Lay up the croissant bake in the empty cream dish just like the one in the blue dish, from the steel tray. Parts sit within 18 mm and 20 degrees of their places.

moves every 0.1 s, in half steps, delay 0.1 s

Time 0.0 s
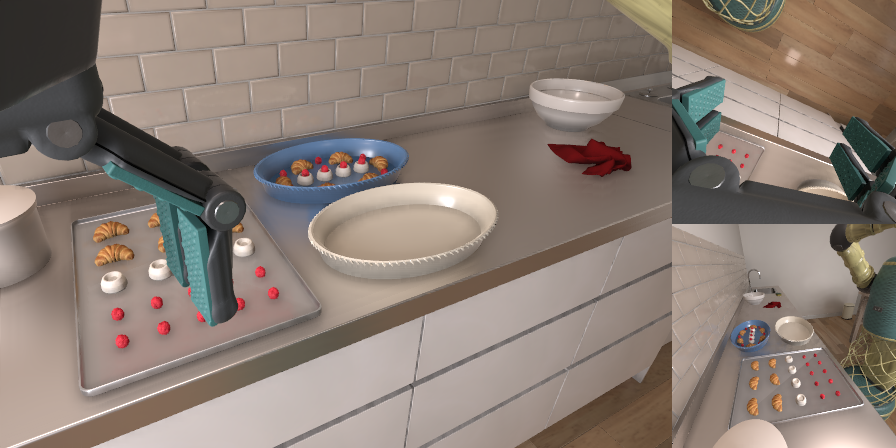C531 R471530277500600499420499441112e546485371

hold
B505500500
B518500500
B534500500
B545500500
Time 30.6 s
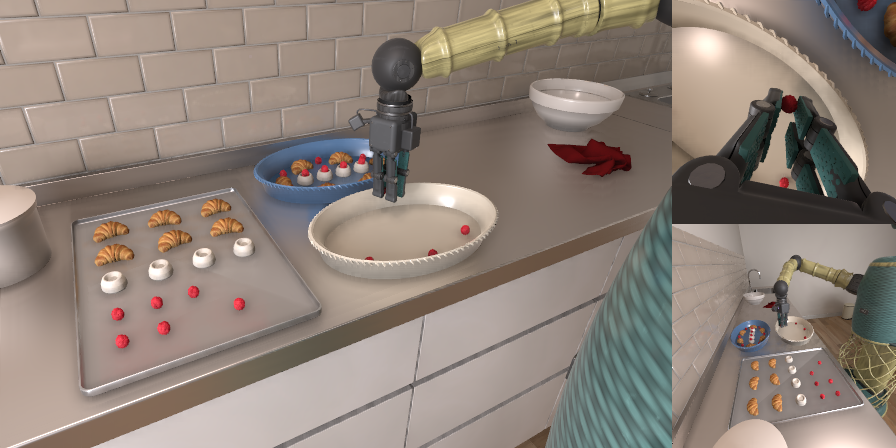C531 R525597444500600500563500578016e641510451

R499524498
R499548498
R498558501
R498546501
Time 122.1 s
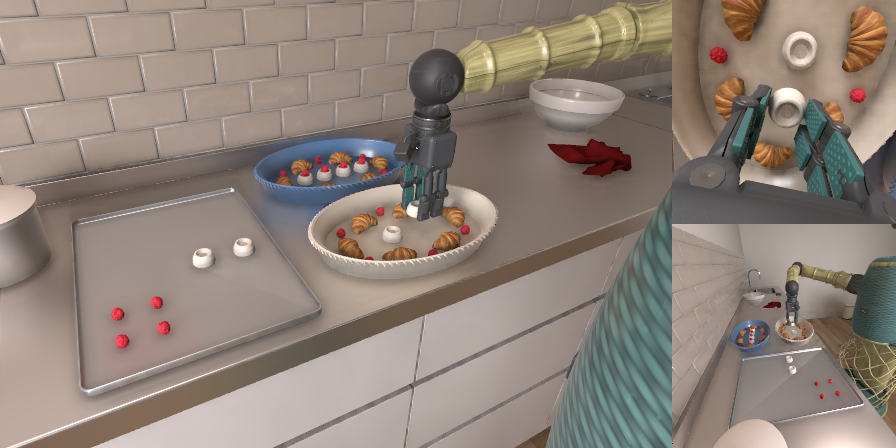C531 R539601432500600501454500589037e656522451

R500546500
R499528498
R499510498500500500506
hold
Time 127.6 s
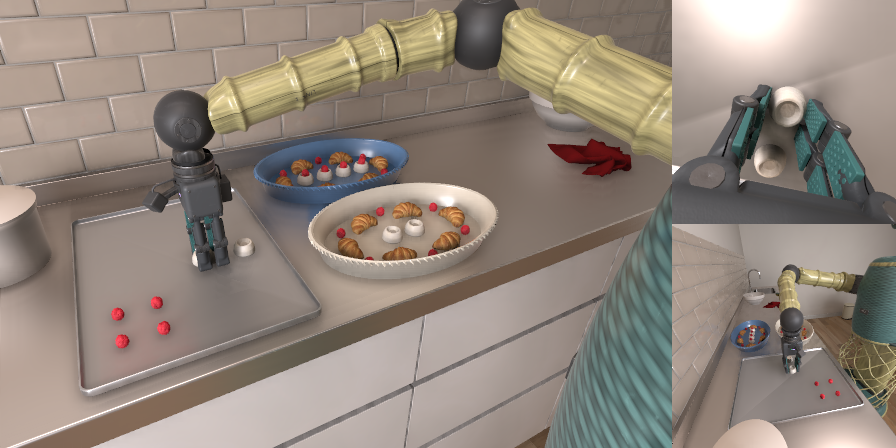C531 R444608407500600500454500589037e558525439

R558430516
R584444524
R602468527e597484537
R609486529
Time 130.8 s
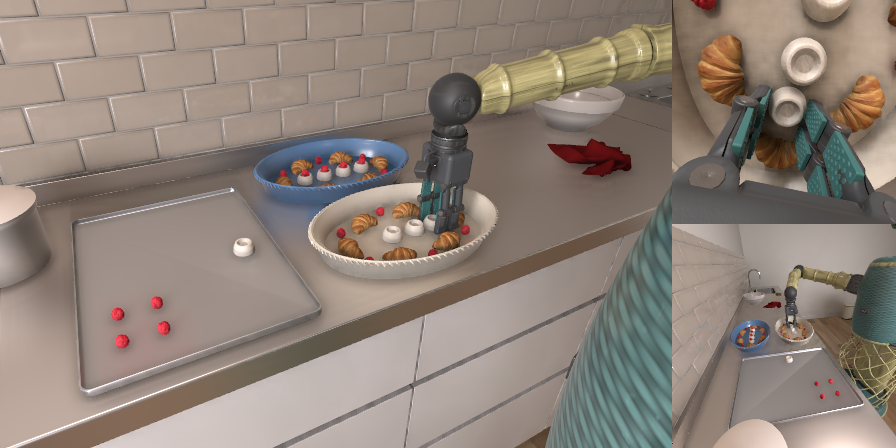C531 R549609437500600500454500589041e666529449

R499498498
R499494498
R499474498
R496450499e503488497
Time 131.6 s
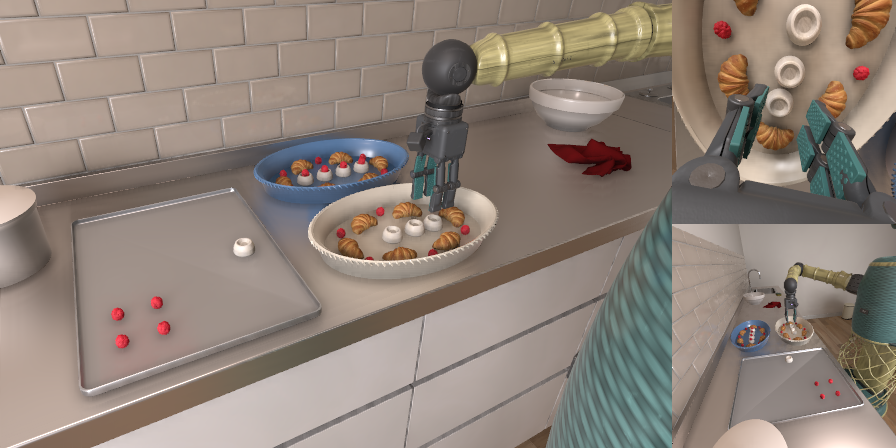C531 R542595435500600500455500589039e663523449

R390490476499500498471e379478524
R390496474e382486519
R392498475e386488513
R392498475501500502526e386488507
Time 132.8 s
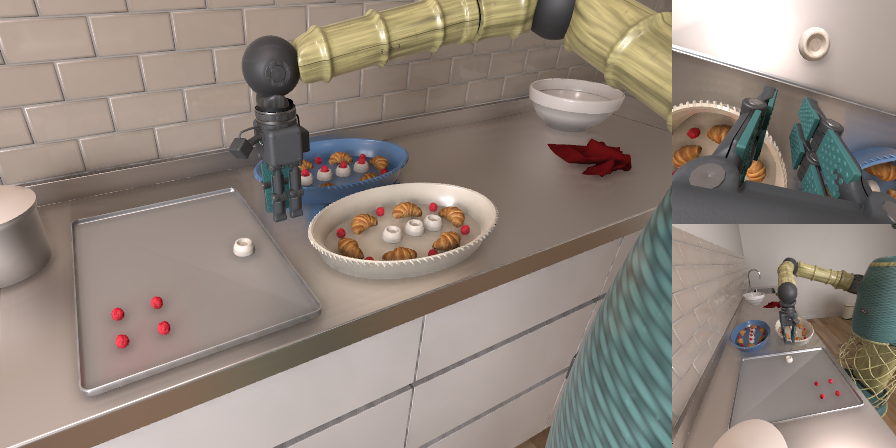C531 R473593419501600499455501589032e590516450

R432528485e433518483
R461530492e463518491
R484520497e484512497
Re498504501
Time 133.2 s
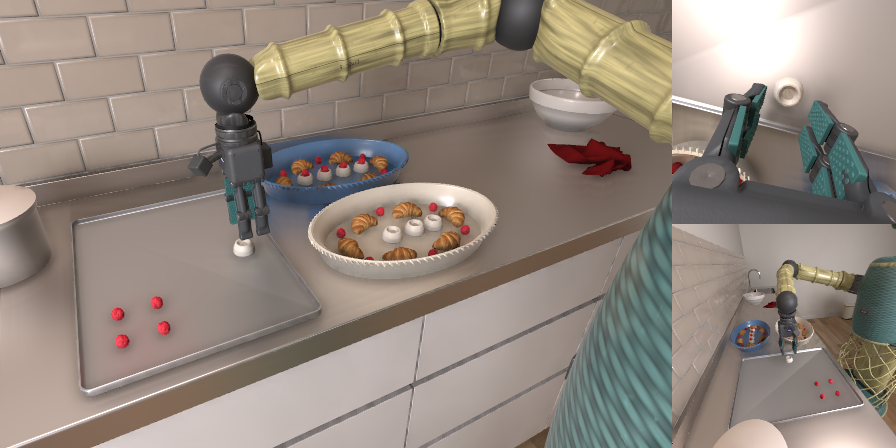C531 R460599416501600499455501589047e575519446

hold
R500500500
R500504500
R500522500
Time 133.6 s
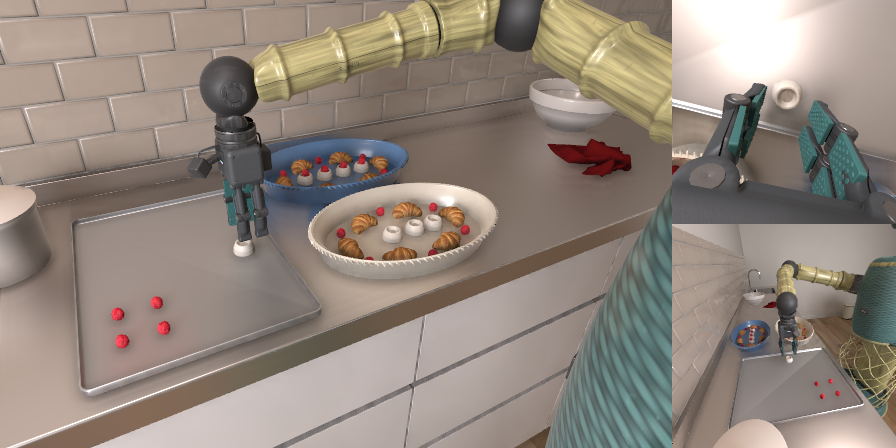C531 R460599416500600500455501589047e574520446

R500542500
R500548500
R500542500
R500524500503500501500
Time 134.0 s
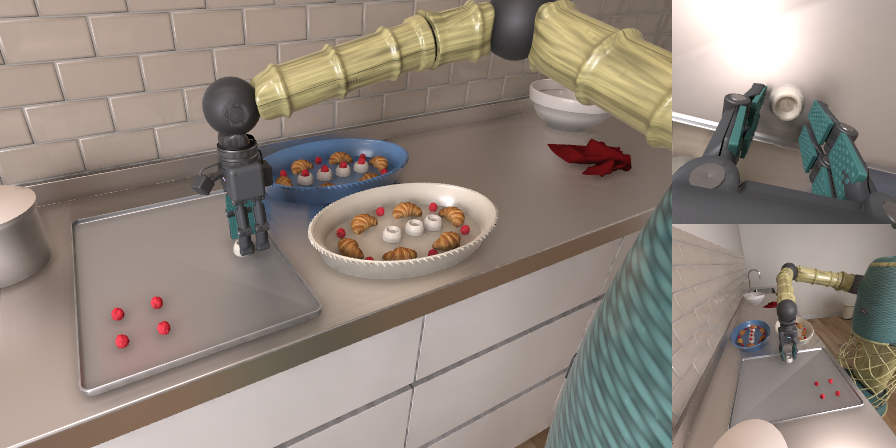C531 R460608416501600499455501589047e573523447

R500510500
hold
hold
R500500500500500500490
hold
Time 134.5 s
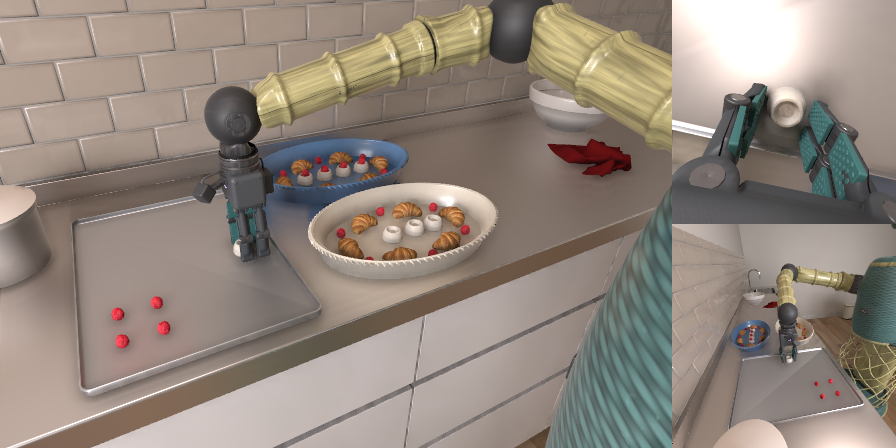C531 R460610416500600501455499589047e573524447

hold
hold
R499496498
R499474498
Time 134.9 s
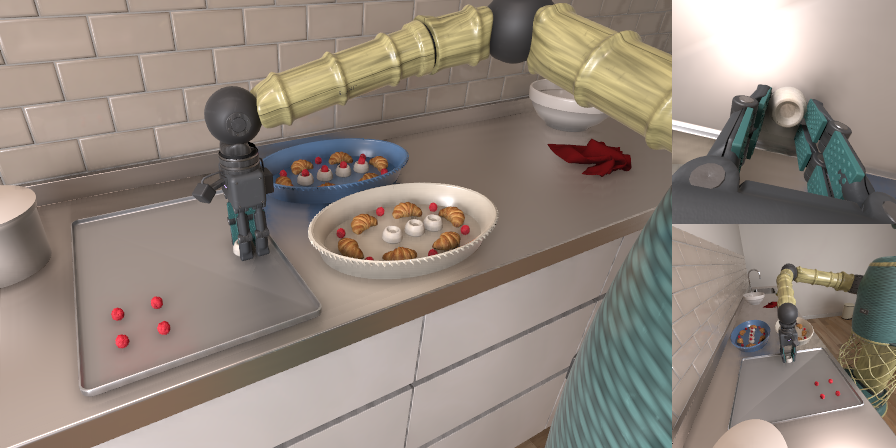C531 R460610416500600501455499589038e573524447

R504450501
R528430503
R556428504
R584444505e585472520
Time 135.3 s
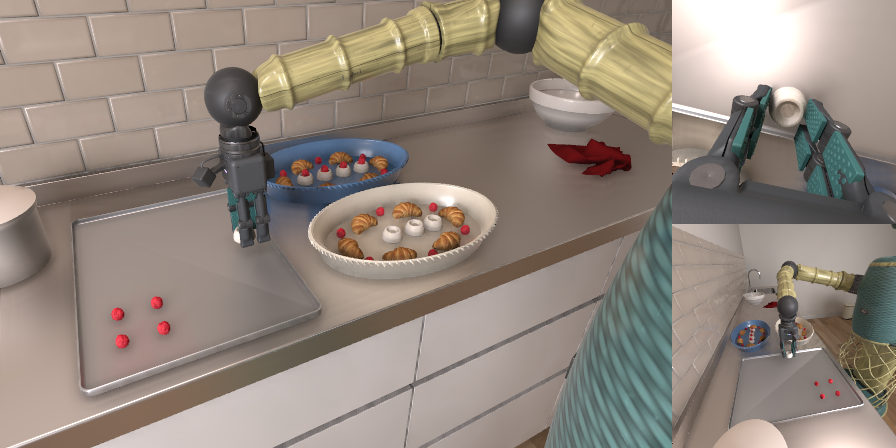C531 R462601416500600501455499589037e576519447

R602466508
R611486509
R610494507
R612500506
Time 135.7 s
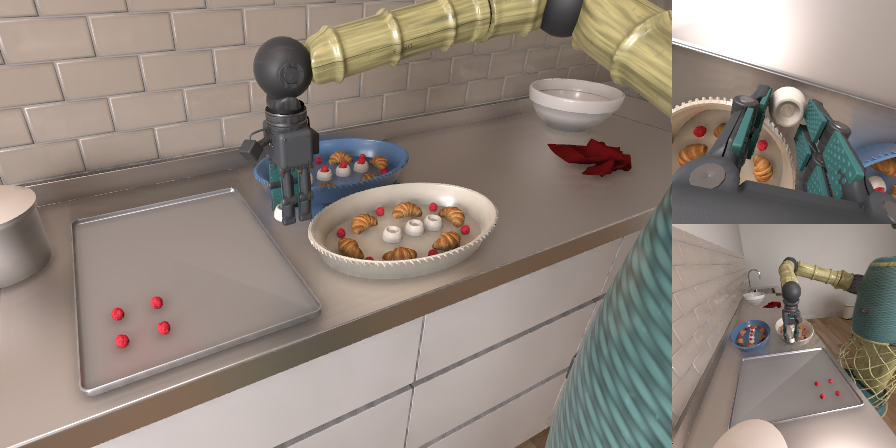C531 R482593418499600501454499589037e596514451

R613502508
R608508508e606512508
R599514506e599522506
R575520504e573518503
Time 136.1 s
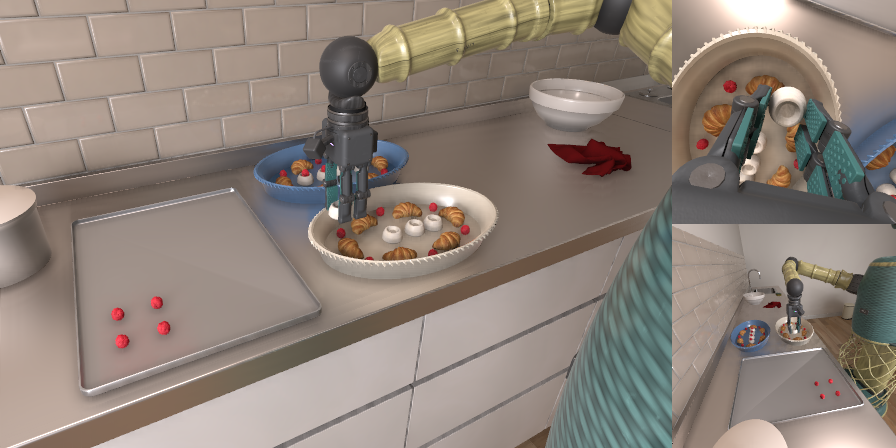C531 R506593420499600501455499589037e620514454

R547522501
R521516499
hold
hold
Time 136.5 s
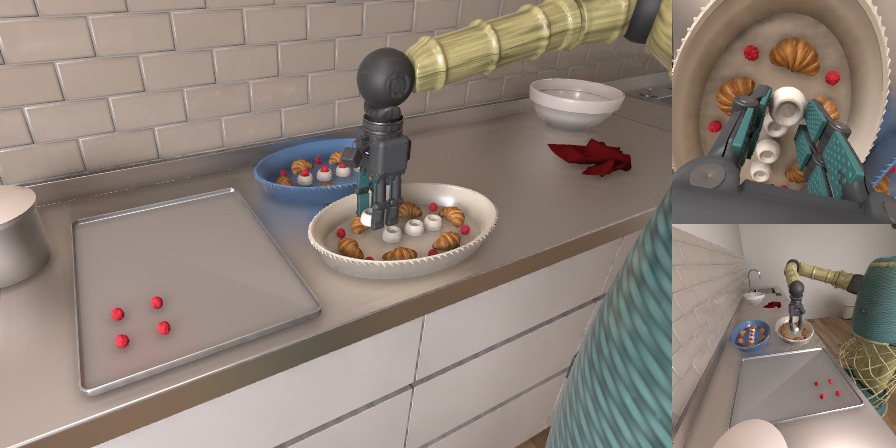C531 R517597420500600501455499589037e631518454

hold
R500526500499500498500
R500552500
R500558500
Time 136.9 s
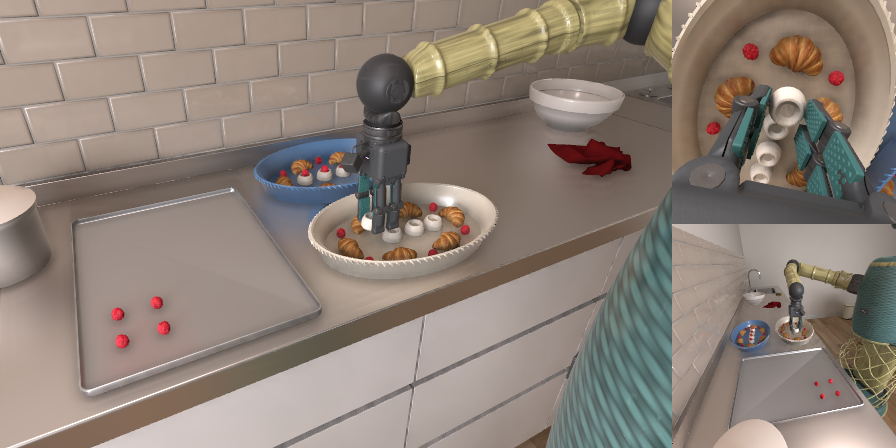C531 R518601420501600501455500589037e630518455

R500546500
R499526498
R499510498501500502506
hold
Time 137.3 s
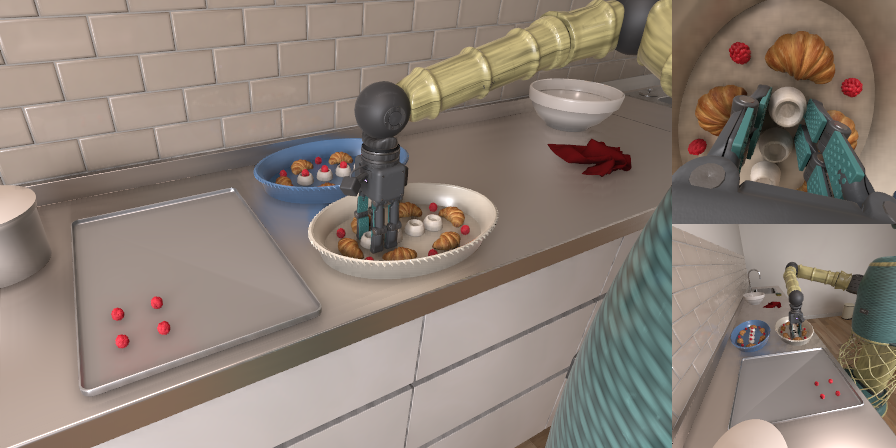C531 R517609421501600500455500589037e628522456

R500500500
hold
R500496500
R500474500
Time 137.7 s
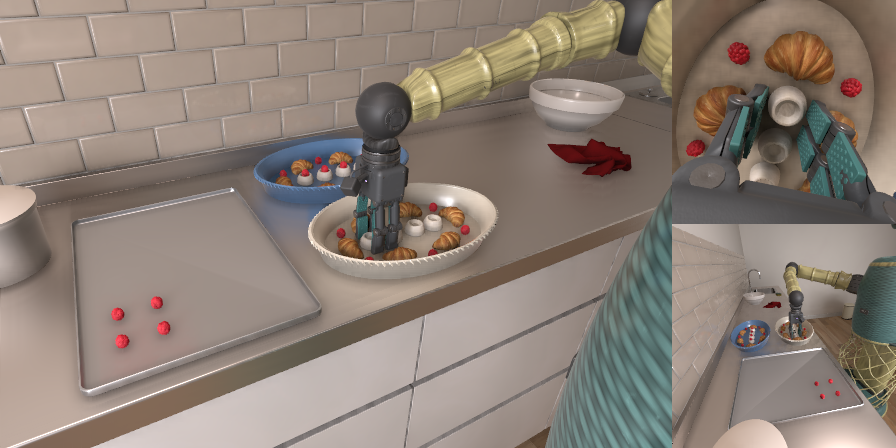C531 R517609421500600500455500589043e629522456

R497448497e503484495
R478432484
R456432469499500498460
R429450452499500498460
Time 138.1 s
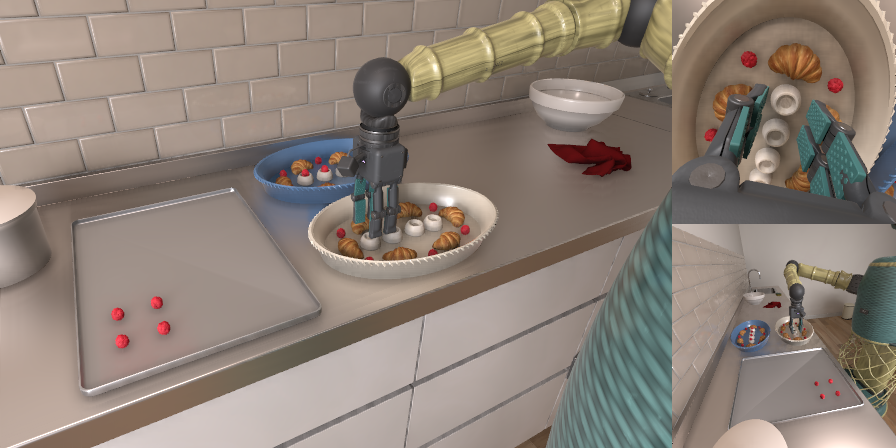C531 R515598419500600500455500589043e628519455

R412474441500500500460
R405490437500500500468
R405496437e385494486
R404500435
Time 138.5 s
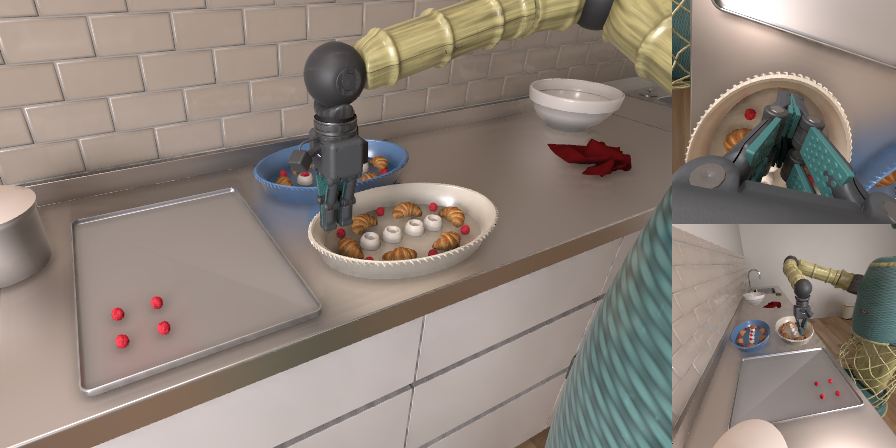C531 R497593406501600500455500589000e608512452

R404500435
R405500437
R406500435
R406500435e397506463
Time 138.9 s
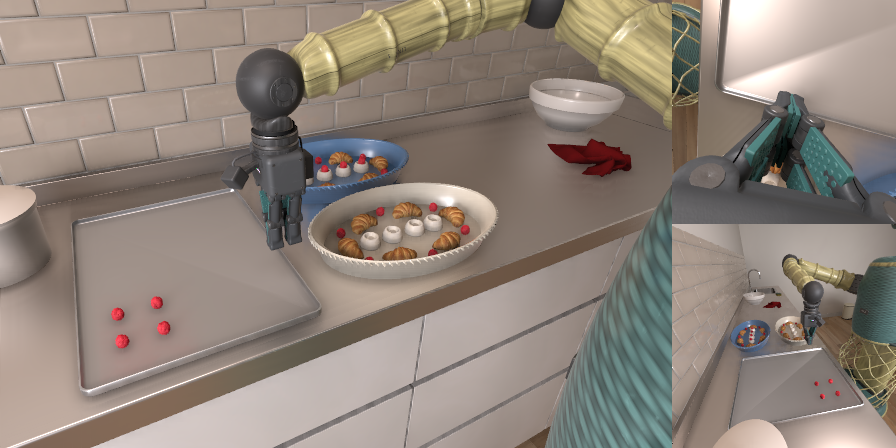C531 R476593392501600500455501589000e583511447

R405500437
R405500437
R404500435501500502526
R407504437
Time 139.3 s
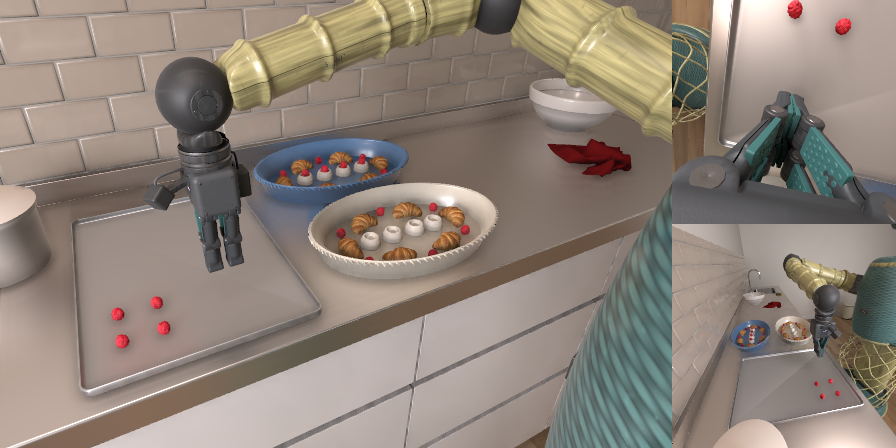C531 R456593378501600500455501589000e561512437

R407508439
R410514440
R416520444
R440528459
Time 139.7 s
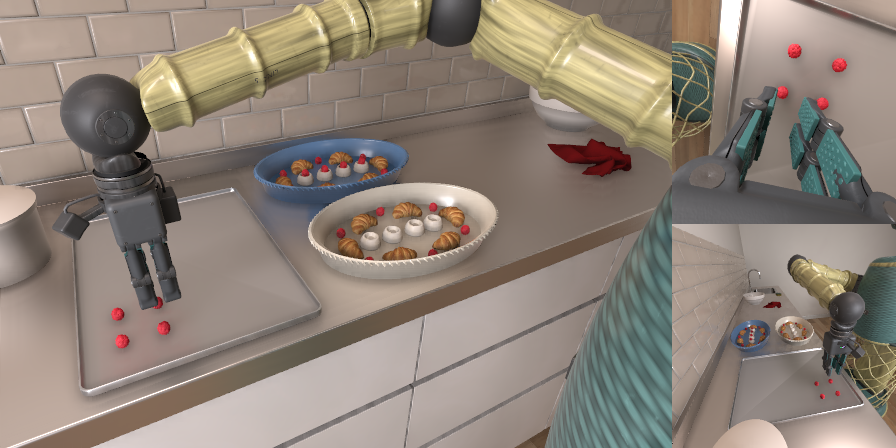C531 R436595364502600500455501589026e541514424

R465532478
R485520494
hold
R500500500
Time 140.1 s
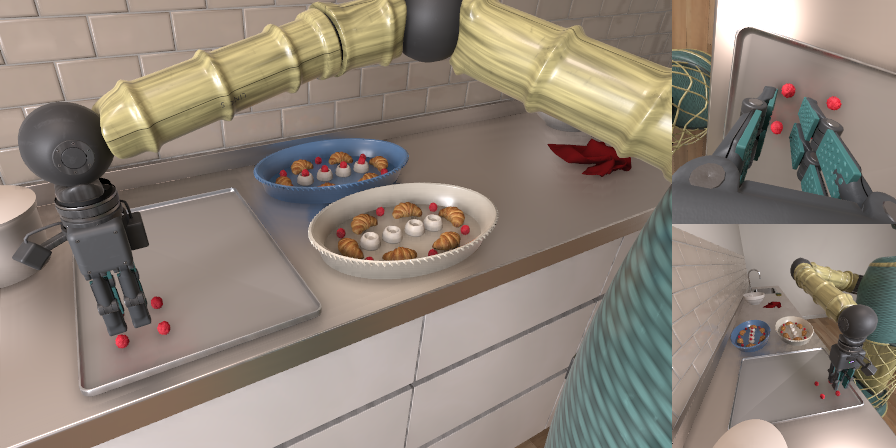C531 R429600360501600500455500589026e532518417

hold
hold
hold
R500522500
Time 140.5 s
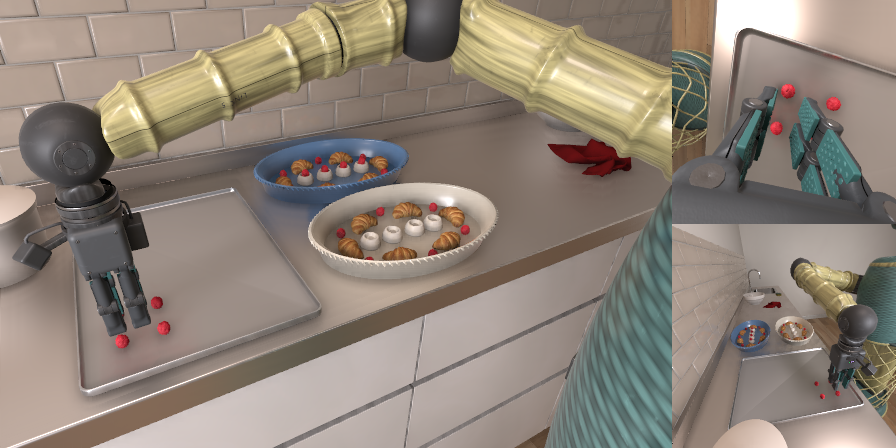C531 R429600360501600500455500589026e532518418

R500542500
R500550500
R500540500
R500524500
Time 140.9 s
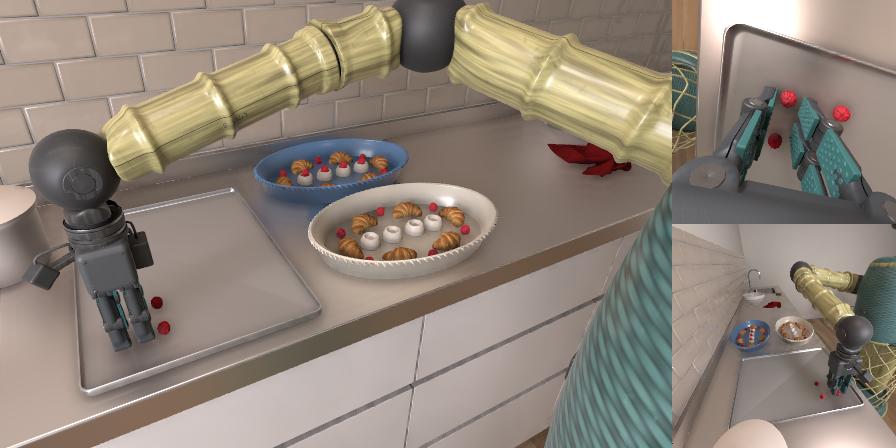C531 R429608360501600500455500589026e531522418

hold
R500502500
R502500499501500502490
hold
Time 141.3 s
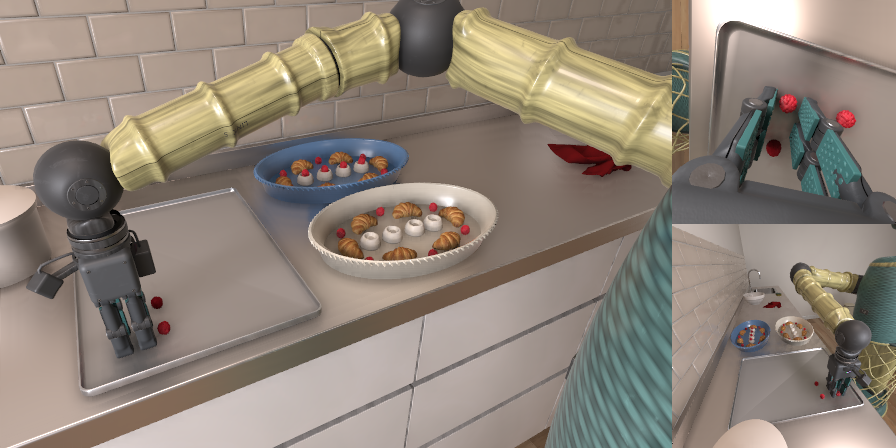C531 R429610360501600500455500589026e530524418

R500500500
hold
R499496498
R501474497
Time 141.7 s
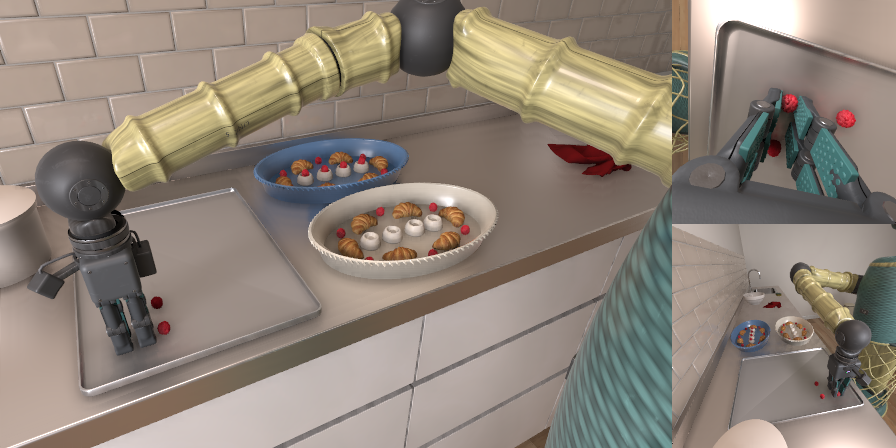C531 R429610360500600500455500589016e531523418

R505448503
R525432517e532468521
R550428534
R574446551
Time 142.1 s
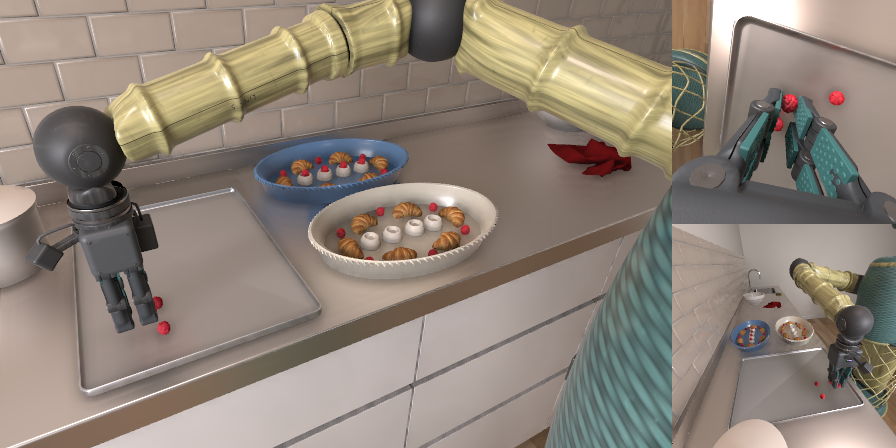C531 R433599362500600501455499589016e534519420

R588468559
R593486561
R593494563
R596498565
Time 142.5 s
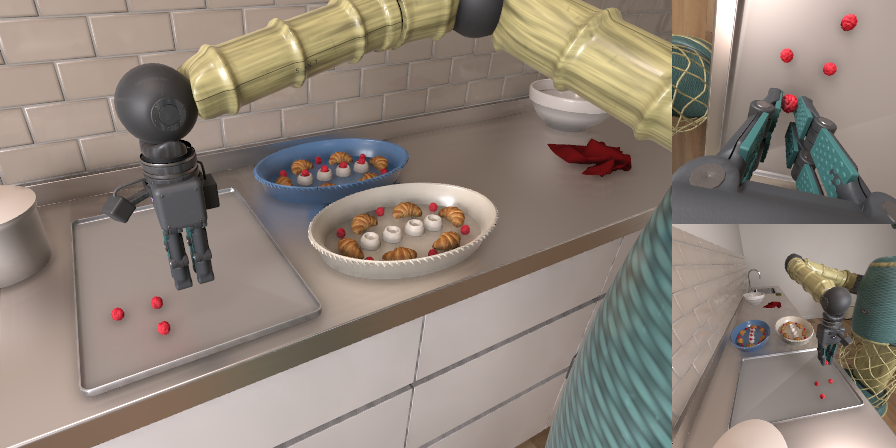C531 R451593375499600501455499589016e551512432

R596500565
R595502563e601504548
R593502563499500496500
R595502563
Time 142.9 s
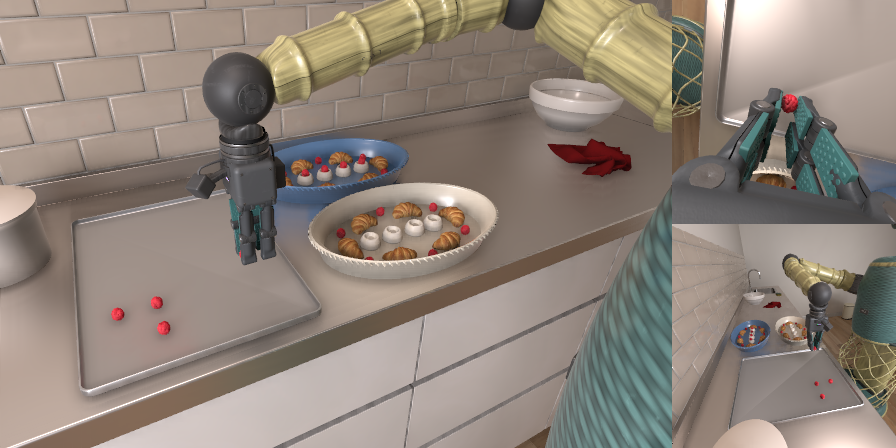C531 R471593388499600500455499589016e573511443

R595500563499500498500
R597500562
R595500563e614508525
R593502563e613516521
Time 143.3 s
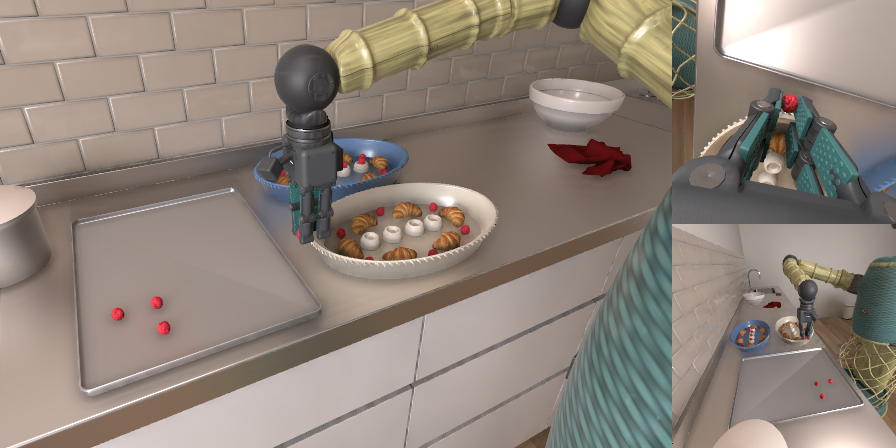C531 R492593402499600500455500589016e596511450

R593506563e613516515
R593510561e611516509
R584512556e599518505
R563518542
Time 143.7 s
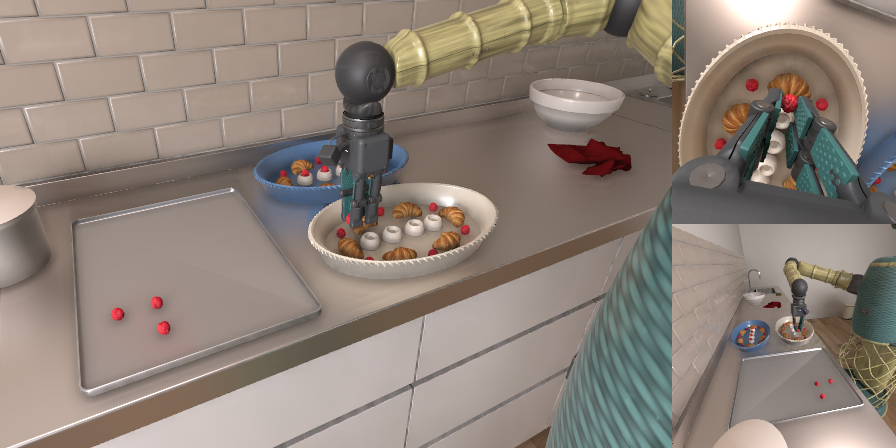C531 R511594416499600500455500589016e621515454

R539522527
R517516511
hold
hold
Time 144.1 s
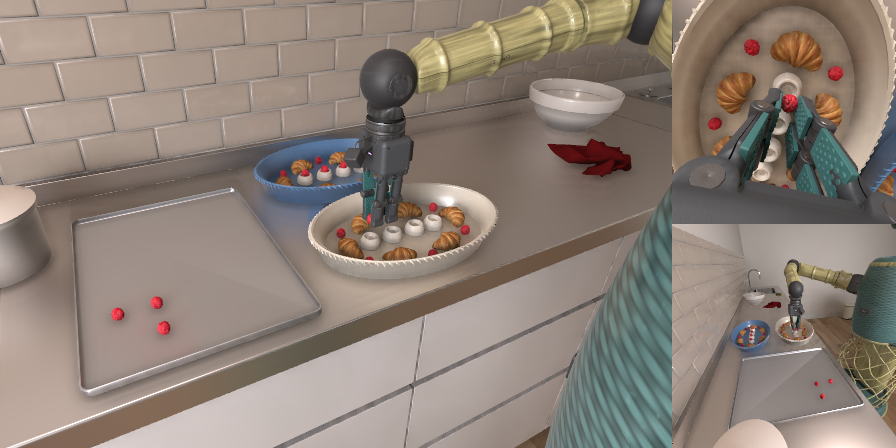C531 R519597421500600500455500589016e632518454

hold
hold
hold
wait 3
R499516498
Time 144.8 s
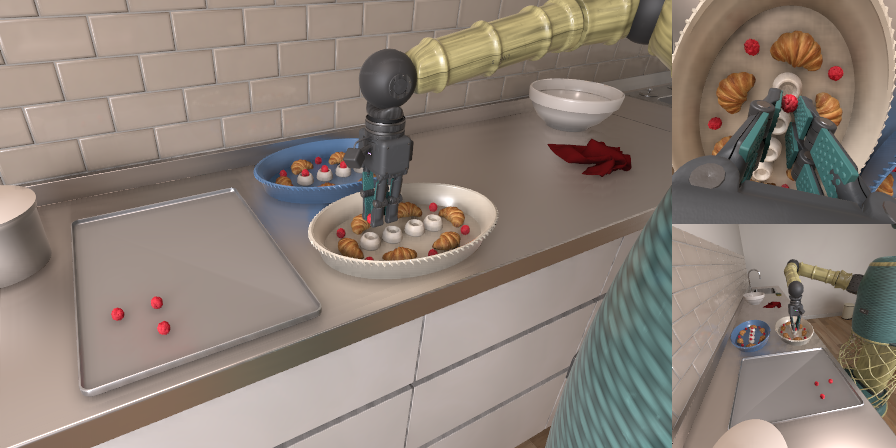C531 R519597421500600500455500589016e632518454

R499530498
R499534498
R500528500
R500516500
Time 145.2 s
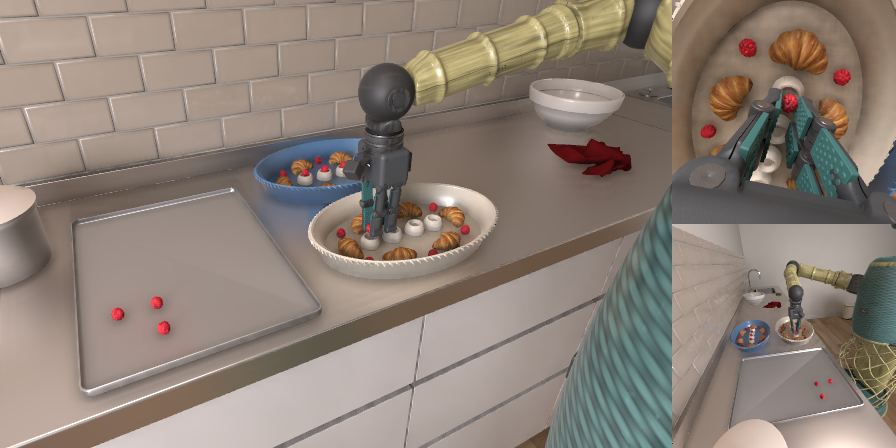C531 R518603421500600500455500589016e631520455

R499506498500500500506
R499502498
hold
hold
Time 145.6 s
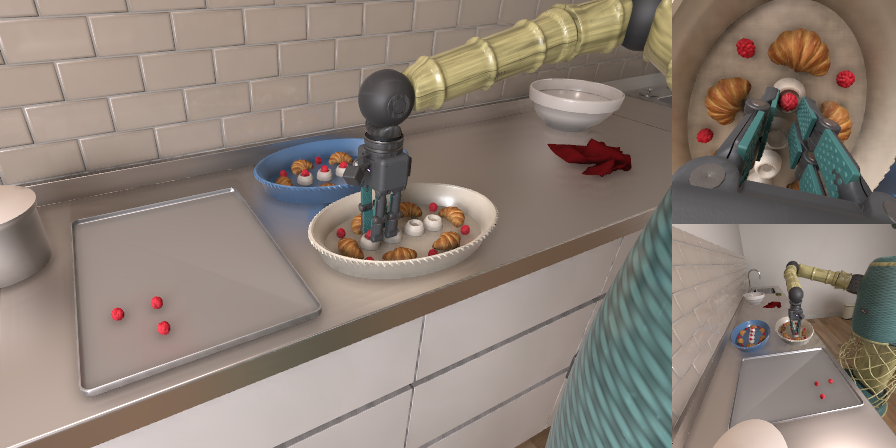C531 R518605421500600500455500589022e631521455

R500496500
R500474500
R492452496500500500478
R464446481e467476496
R431456464e427478497
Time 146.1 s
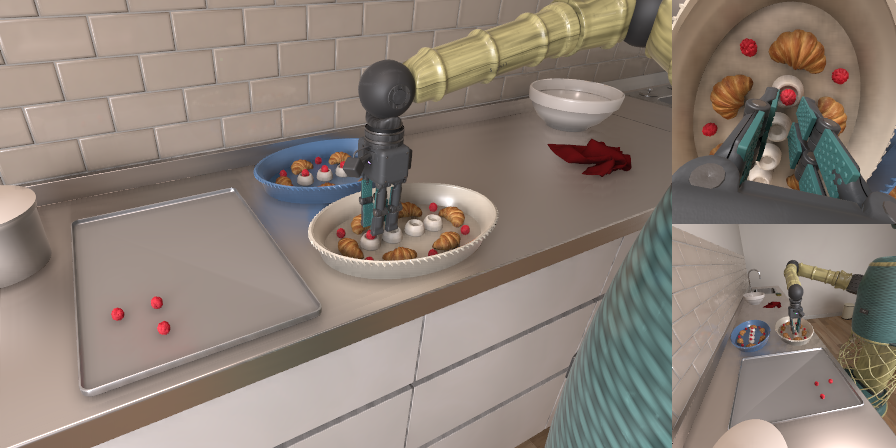C531 R518600421500600500455500589018e631518455

R407472457e399480496
R400486454
R401494451
R401498451
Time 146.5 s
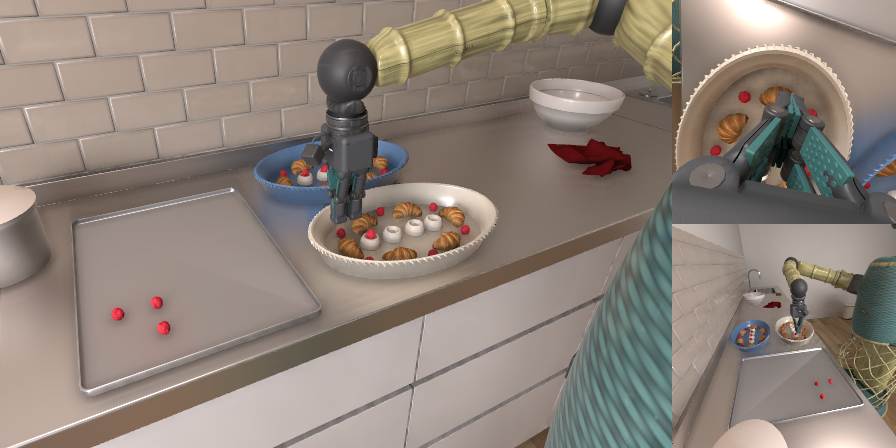C531 R501593412501600500455500589000e612514453

R399500450
R399502452e393506477
R399500452
R399500452
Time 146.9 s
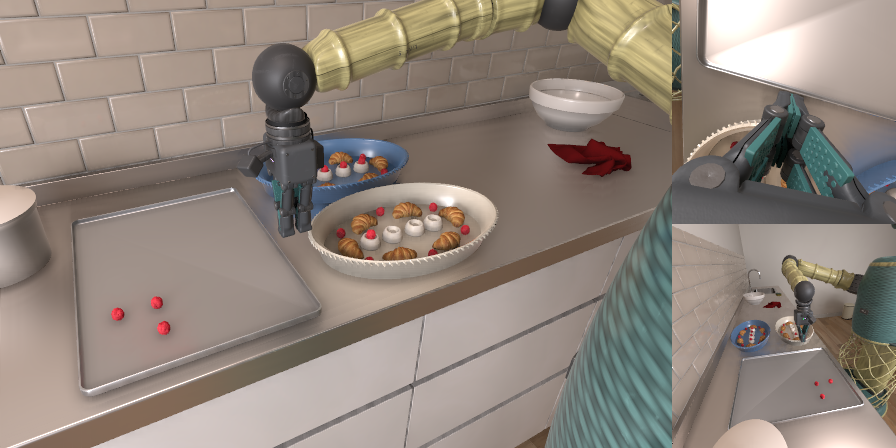C531 R479593402501600500455501589000e587512449

R399500450
R400500449
R401500451
R400502454501500502526
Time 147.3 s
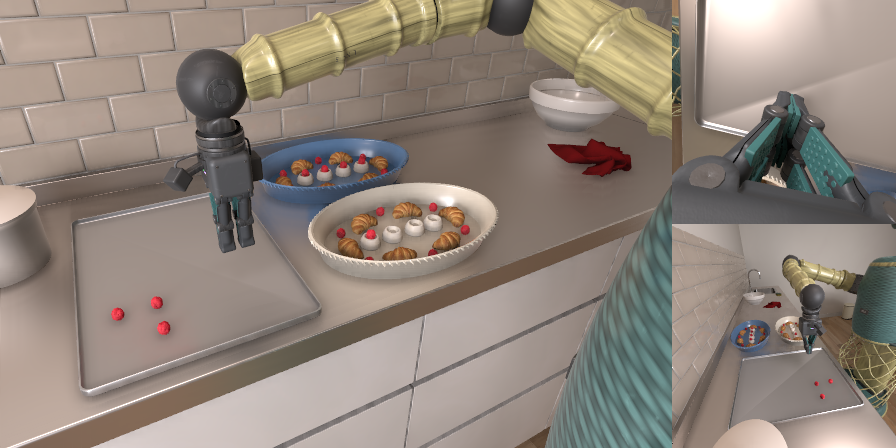C531 R458593391501600500455501589000e565513440

R400504454
R402506453
R404512454e416530446
R412520458e423532446
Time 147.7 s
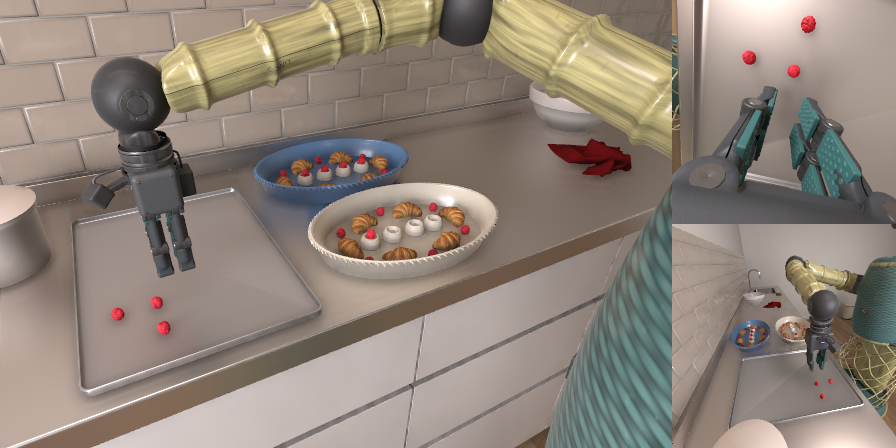C531 R437593380501600500455501589026e545515428

R437530471
R463530483
R486520496
hold
